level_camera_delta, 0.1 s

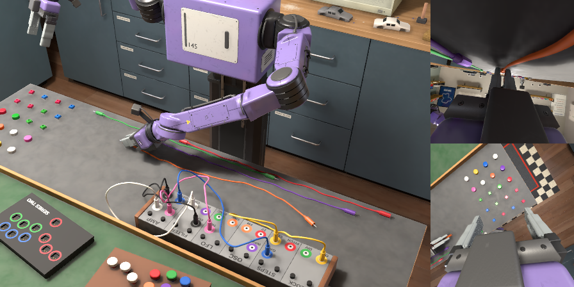R -554 723 1462, -34 90 -26, -60 0 80, 94. L -266 954 1225, -71 57 42, -51 -1 -86, 10. Base. Camera 972, 0 62 79, 100 0 0

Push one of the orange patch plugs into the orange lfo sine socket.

R500500500 L501485500491506498490 B500500500
